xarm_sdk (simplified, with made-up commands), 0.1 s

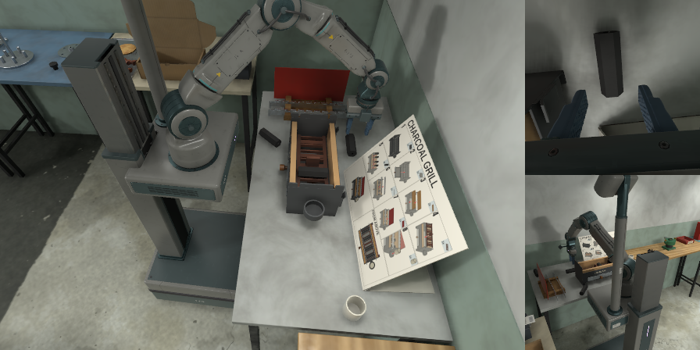R 602 179 99, -1 -1 -100, 100 3 -1, 54. Base. Camera 373 -680 857, -8 63 -77, 99 12 0
arm.set_servo_cartesian([601.6, 179.1, 99.0, -179.6, 0.4, 91.6])
arm.set_gripper_position(420)
base.move(0.0, 0.0, 0.0)

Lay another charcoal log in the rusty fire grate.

arm.set_servo_cartesian([601.6, 179.2, 68.9, -179.9, 0.2, 91.6])
base.move(-0.2, 0.0, 0.0)
